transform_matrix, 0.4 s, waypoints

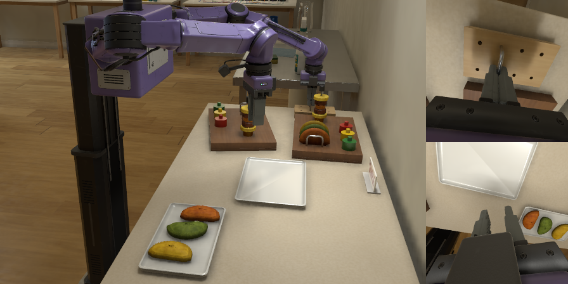R 503 -285 215, 0 0 -100, 46 -89 0, 28. L 626 383 62, 0 0 -100, 100 8 0, 5. Base. Camera 672 -1480 649, -21 90 -39, 97 23 1
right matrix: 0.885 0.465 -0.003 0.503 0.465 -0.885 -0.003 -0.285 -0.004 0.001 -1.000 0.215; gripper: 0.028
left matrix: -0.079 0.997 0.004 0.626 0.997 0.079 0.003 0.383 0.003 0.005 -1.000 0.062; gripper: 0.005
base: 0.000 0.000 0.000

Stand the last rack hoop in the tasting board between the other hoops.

right matrix: 0.923 0.384 -0.004 0.480 0.384 -0.923 -0.003 -0.347 -0.005 0.001 -1.000 0.202; gripper: 0.068
left matrix: -0.062 0.998 0.002 0.623 0.998 0.062 0.001 0.382 0.001 0.002 -1.000 0.109; gripper: 0.000
